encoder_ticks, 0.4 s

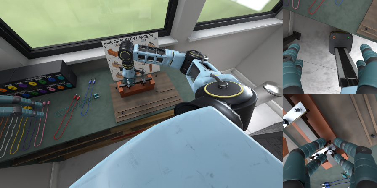R joints 57 50 -61 107 70 -98 -79, 459 -214 149, 1 0 -100, -63 78 0, 14, tips 18 -15 131, 19 15 131, -19 16 131, -19 -15 131. L joints 134 58 -105 121 -59 98 -28, 361 199 379, 0 0 -100, 0 -100 0, 112, tips 19 66 131, 19 -66 131, -19 -66 131, -19 66 131. Torso joints 744. Base. Head -36 58. Camera 109 -40 629, 42 -31 -85, -59 -81 0
2695,2615,1354,3265,2849,934,1154,14,18,-15,131,19,15,131,-19,16,131,-19,-15,131,3573,2704,853,3423,1380,3160,1733,112,19,66,131,19,-66,131,-19,-66,131,-19,66,131,744,0,0,2048,1636,2713

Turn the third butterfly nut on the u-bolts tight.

2740,2614,1284,3208,2865,985,497,14,18,-15,131,19,15,131,-19,16,131,-19,-15,131,3573,2704,854,3423,1381,3161,1734,112,19,66,131,19,-66,131,-19,-66,131,-19,66,131,743,0,0,2048,1636,2713
